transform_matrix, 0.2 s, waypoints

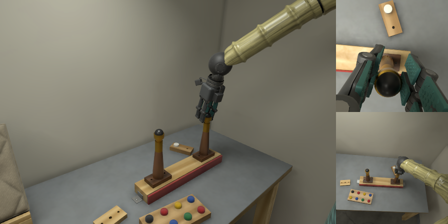R 698 -375 234, 25 -7 -97, -23 -97 1, 34. Camera 186 347 581, 66 -65 -36, -69 -72 3
matrix: 0.939 -0.234 0.250 0.698 -0.225 -0.972 -0.067 -0.375 0.259 0.007 -0.966 0.234; gripper: 0.034

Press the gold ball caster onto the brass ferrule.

matrix: 0.938 -0.236 0.252 0.699 -0.227 -0.972 -0.064 -0.377 0.260 0.003 -0.966 0.216; gripper: 0.000
